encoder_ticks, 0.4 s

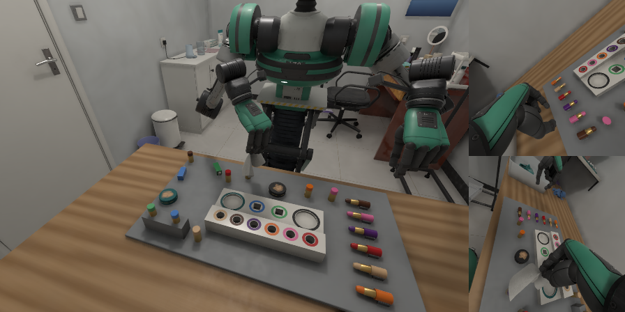R joints 30 21 -25 122 47 -96 -12, 420 -50 950, -1 -2 -100, 52 86 -2, 0, tips 12 41 124, 21 46 124, 4 50 125, -12 47 122, -28 49 110. L joints 12 50 1 131 43 -91 30, 440 285 977, -1 0 -100, -100 -1 1, 15, tips 15 -26 124, 15 -68 126, 6 -44 75, -10 -40 66, -22 -39 60. Torso joints 274. Base. Camera 928 51 1292, -77 -26 -59, -32 95 0
2386,2283,1763,3433,2580,958,1915,0,12,41,124,21,46,124,4,50,125,-12,47,122,-28,49,110,2189,2620,2060,3544,2532,1016,2394,15,15,-26,124,15,-68,126,6,-44,75,-10,-40,66,-22,-39,60,274,0,0,2048

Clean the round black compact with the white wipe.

2376,2283,1755,3422,2581,980,1894,0,20,79,102,18,25,113,5,38,119,-12,48,122,-27,50,110,2188,2620,2061,3544,2532,1017,2393,15,15,-26,124,16,-67,125,6,-44,75,-10,-41,66,-21,-40,59,274,0,0,2048
